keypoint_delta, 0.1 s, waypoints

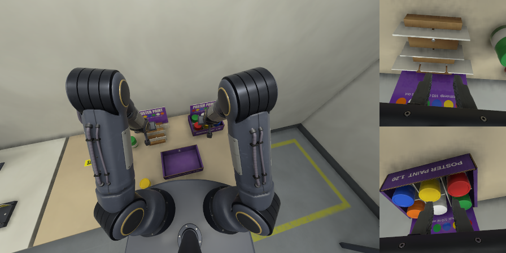R 97 639 474, -4 88 47, -100 0 -7, 30. L -256 661 440, -12 88 47, -97 -1 -22, 34. Base. Head -1 55. Camera 788, 0 82 57, 100 0 0

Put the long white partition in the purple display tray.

R437499541505525423507519453 L499502503499500499499500499 B501500500 E499500
